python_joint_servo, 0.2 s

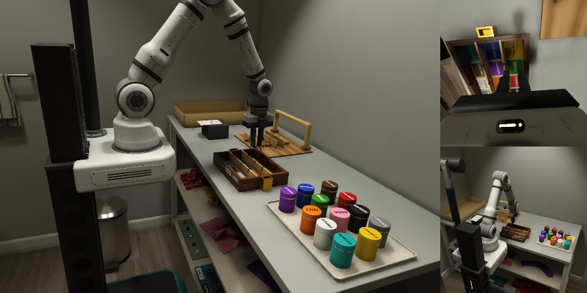R joints 0 30 120 -1 29 -89, 513 2 101, 0 -1 -100, 100 2 0, 18. Torso joints 591. Base. Camera -27 -955 497, 35 87 -36, 93 -36 4
arm.servo_j([-0.009, 0.532, 2.092, -0.019, 0.514, -1.562])
arm.gripper.move(0.018)
torso.move(0.591)
base.move(0.000, 0.000, 0.000)

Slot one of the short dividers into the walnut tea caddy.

arm.servo_j([-0.116, 0.568, 1.996, -0.013, 0.576, -1.460])
